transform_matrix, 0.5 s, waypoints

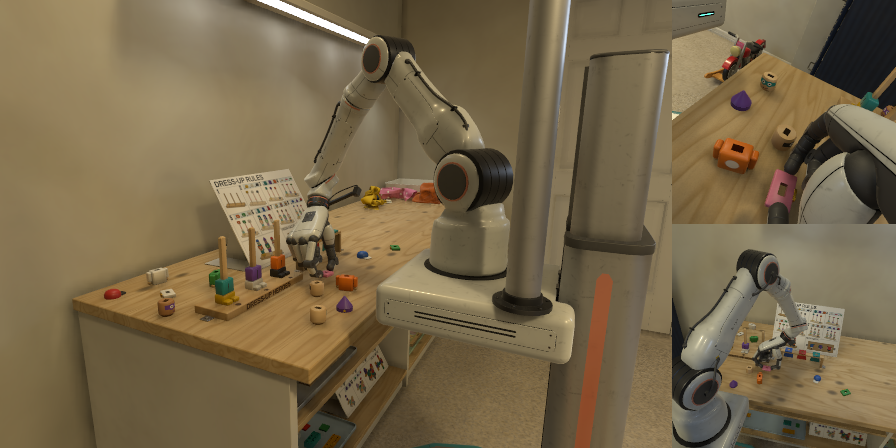R 457 -105 22, -24 -1 -97, -3 100 0, 22, tips 24 35 155, 24 95 156, 9 61 97, -14 57 86, -30 57 77. Base. Camera -113 870 415, 47 -86 -21, -88 -48 0
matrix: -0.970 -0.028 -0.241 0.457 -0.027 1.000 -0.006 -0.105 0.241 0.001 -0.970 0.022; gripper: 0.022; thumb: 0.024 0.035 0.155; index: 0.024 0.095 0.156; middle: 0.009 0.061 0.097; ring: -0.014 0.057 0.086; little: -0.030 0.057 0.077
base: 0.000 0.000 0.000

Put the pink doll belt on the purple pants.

matrix: -0.889 0.439 -0.131 0.468 0.425 0.897 0.119 -0.082 0.170 0.050 -0.984 0.110; gripper: 0.008; thumb: 0.025 0.040 0.153; index: 0.025 0.091 0.155; middle: 0.009 0.063 0.091; ring: -0.014 0.060 0.082; little: -0.030 0.059 0.074
base: 0.000 0.000 -0.001
